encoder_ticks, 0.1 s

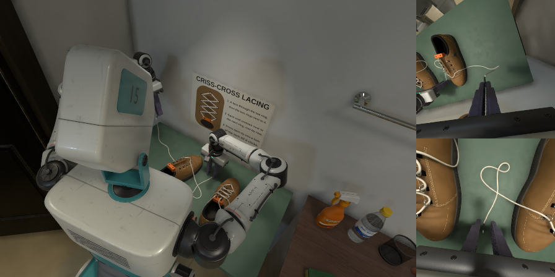R joints 95 23 -108 85 -84 74 76, 501 -104 24, 0 0 -100, 27 96 0, 26. L joints 112 34 -103 60 -61 92 1, 575 226 243, 0 -25 -97, 44 87 -22, 4. Torso joints 300. Base. Camera -180 -269 924, 70 21 -68, 37 -92 9
3127,2313,815,3018,1095,2890,2914,26,3327,2436,875,2735,1353,3100,2056,4,300,0,0,2048

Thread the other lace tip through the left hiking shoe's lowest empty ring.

3127,2313,815,3017,1095,2890,2913,26,3273,2449,864,2717,1274,3085,1775,6,300,0,0,2048
